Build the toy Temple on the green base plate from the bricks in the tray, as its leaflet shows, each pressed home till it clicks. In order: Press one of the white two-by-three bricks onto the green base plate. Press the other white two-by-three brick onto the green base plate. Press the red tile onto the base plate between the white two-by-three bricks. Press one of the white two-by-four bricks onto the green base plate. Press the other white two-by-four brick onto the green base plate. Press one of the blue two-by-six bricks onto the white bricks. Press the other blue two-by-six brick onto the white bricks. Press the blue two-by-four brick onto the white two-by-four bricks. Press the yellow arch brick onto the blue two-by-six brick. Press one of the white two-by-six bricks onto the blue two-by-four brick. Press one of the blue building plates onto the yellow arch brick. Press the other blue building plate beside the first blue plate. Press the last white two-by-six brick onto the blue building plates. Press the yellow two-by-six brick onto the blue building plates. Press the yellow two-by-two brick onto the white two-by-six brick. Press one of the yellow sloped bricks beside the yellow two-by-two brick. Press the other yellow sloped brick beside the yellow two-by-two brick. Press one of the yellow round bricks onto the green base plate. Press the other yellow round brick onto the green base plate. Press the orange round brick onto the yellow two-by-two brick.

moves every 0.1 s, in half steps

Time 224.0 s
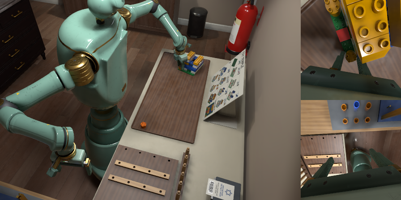C546 R433719366500600500401500511110e370671401 L562768592514599501542495409039e508672630

L496478501498500515500
L498476501498500517500
L500480500498500517500
L502488499499500511500
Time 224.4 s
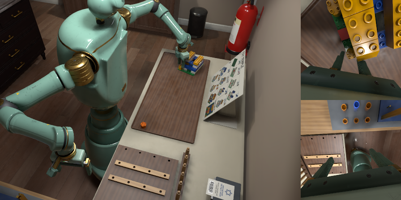C546 R433719366500600500401500511110e370671401 L561763592502600500542499409039e510670629

hold
L500498500
L498498501500500500461
hold
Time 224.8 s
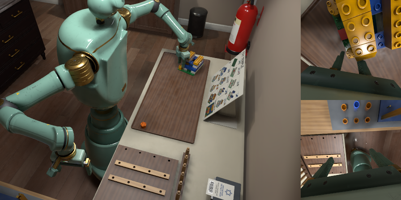C546 R433719366500600500401500511110e370671401 L561762592500600500542500409038e510670629

L500500500
hold
hold
L500504500
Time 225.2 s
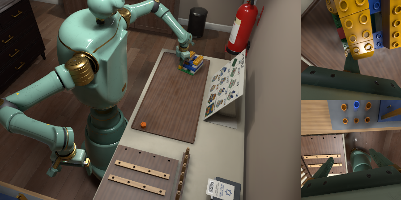C546 R433719366500600500401500511110e370671401 L562762592500600500542500409000e510670629

L500510500
L500510500
L500508500
L498508501
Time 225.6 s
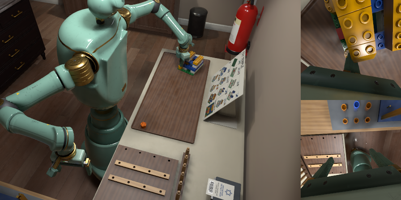C546 R433719366500600500401500511110e370671401 L562764592500600500542500409000e511671628

L498512501
L498512501501500502500
hold
L498502501
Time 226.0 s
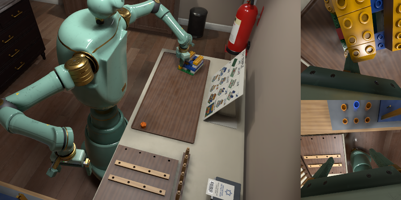C546 R433719366500600501401500511110e370671401 L562764592500600500542500409000e511671628

L498494501
L498492501
hold
hold
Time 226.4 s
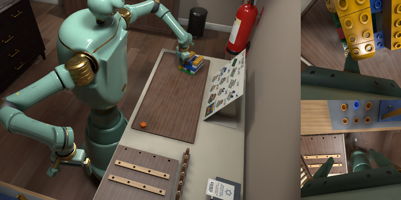C546 R433719366500600500401500511110e370671401 L561763592500600500542500409000e510671628

hold
L500484500
L500464500500500500540
L500440500500500500540
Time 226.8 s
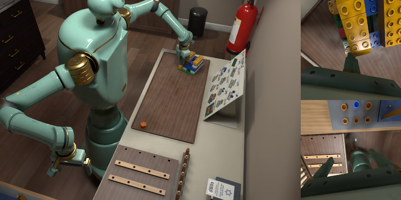C546 R433719366500600500401500511110e370671401 L561758592500600500542500409015e509670629

L499422498500500500540
L495410491500500500514
L488410478
L473442447
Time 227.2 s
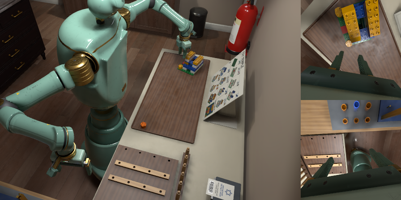C546 R433719366500600500401500511110e370671401 L560739589501600500542500409044e505665633

L459480418e523490486
L453502403
L453506401
L451508401
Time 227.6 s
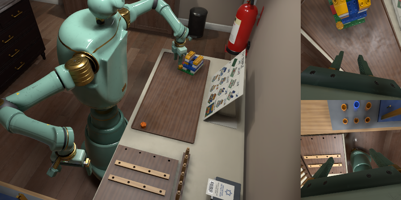C546 R433719366500600500401500511110e370671401 L549739568500600501542501409044e511664628

L451508401
L451510401
L451510401e559500436
L451508401498500499500
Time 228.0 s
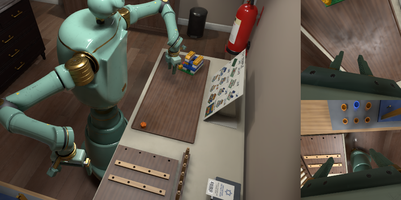C546 R433719366500600500401500511110e370671401 L538741546500600501542501409044e524665616

L453508401
L451512403
L451514403
L451516403
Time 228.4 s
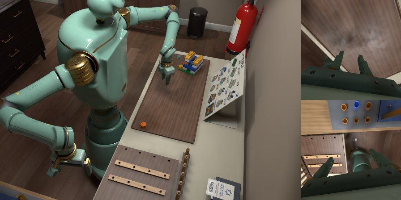C546 R433719366500600500401500511110e370671401 L529744527500600500542500409044e536667596

L453518403
L453520403
L452522405
L452522405
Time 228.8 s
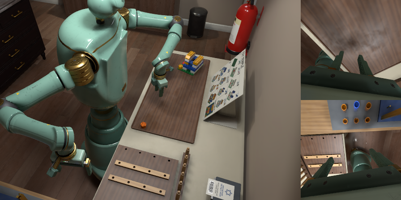C546 R433719366500600500401500511110e370671401 L516749504500600501542501409044e541671571

L454522405
L454522405
L453522403
L453522403
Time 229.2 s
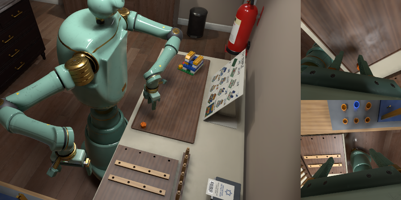C546 R433719366500600500401500511110e370671401 L506754482499600501542501409044e539676547

L454522407
L458522414498500499500
L463524425
L476524449
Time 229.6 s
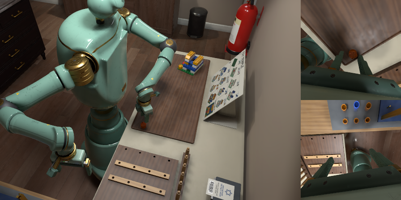C546 R433719366500600500401500511110e370671401 L496759465500600501542501409044e529682528

L488524472
L497514490
L501504498
hold
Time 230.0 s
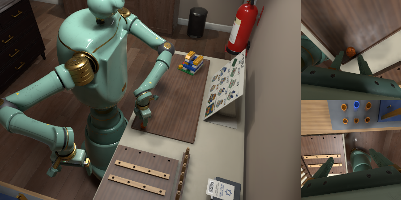C546 R433719366500600500401500511110e370671401 L496762462500600500542500409044e527685524

hold
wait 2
L501506502500500500493
L501514502
L499524502
